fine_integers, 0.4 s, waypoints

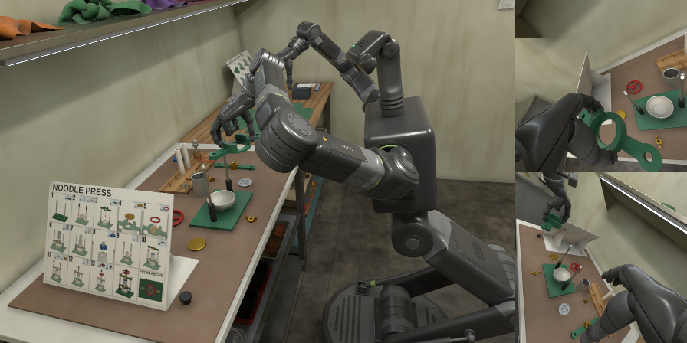R 439 -239 385, 21 19 -96, 71 64 29, 96, tips 15 -12 123, 21 106 124, 4 106 125, -13 107 122, -28 104 102. L 471 150 340, 0 0 -100, -93 -36 0, 73, tips 15 -2 124, 24 -90 125, 6 -90 125, -10 -43 56, -22 -42 51. Base. Camera 124 1012 736, 28 -83 -48, -96 -27 -10
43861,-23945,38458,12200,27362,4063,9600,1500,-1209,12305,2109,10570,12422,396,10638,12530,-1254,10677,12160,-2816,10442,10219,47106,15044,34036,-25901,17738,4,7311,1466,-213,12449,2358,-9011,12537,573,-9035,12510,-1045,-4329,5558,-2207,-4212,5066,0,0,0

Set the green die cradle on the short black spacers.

43860,-23901,38468,12202,27359,4047,9600,1492,-1200,12307,2112,10562,12425,393,10631,12533,-1256,10666,12164,-2816,10434,10224,47108,15088,34071,-25909,17742,2,5826,1592,-1971,12439,2276,-8117,12556,583,-8145,12428,-1068,-4360,5544,-2162,-4209,5058,730,-2561,1512
